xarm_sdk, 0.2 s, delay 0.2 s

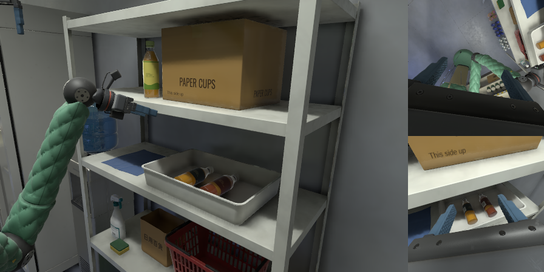R 683 -562 336, 41 -85 -34, -86 -48 16, 85. L 730 -120 584, 0 0 -100, 0 -100 0, 110. Camera -179 -658 486, 96 -11 -26, -10 -99 2
right.set_servo_cartesian([683.3, -562.2, 335.8, 155.7, -67.8, -38.3])
right.set_gripper_position(656)
left.set_servo_cartesian([730.0, -120.2, 583.9, -179.9, 0.1, 0.0])
left.set_gripper_position(850)

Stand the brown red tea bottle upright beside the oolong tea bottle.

right.set_servo_cartesian([644.9, -611.6, 252.7, 162.7, -55.6, -40.8])
left.set_servo_cartesian([730.1, -120.9, 583.7, -179.9, 0.1, 0.0])
